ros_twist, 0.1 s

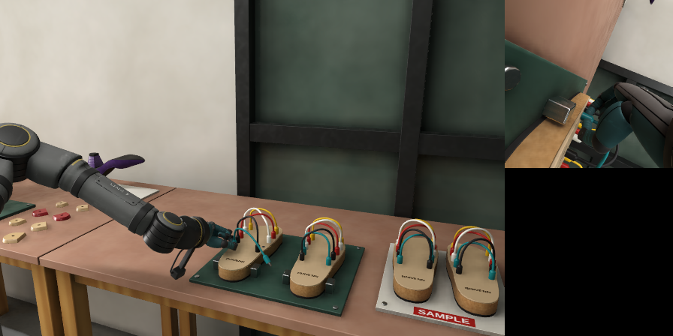R 554 -218 45, 53 -71 -46, 81 58 6, 0, tips 13 30 90, 15 47 92, 5 38 52. Base. Camera -231 -589 454, 89 38 -26, 39 -92 -1

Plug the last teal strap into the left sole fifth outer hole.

twist: {linear: {x: 0.008, y: 0.005, z: 0.022}, angular: {x: 0.00, y: 0.00, z: 0.00}}
gripper: {position: 0.000}
thumb: {thumb_x: -0.007, thumb_y: -0.058, thumb_z: 0.069}
index: {index_x: -0.012, index_y: 0.056, index_z: 0.074}
middle: {middle_x: 0.000, middle_y: 0.000, middle_z: 0.000}
cmd_vel: {linear: {x: 0.000, y: 0.000}, angular: {z: 0.00}}
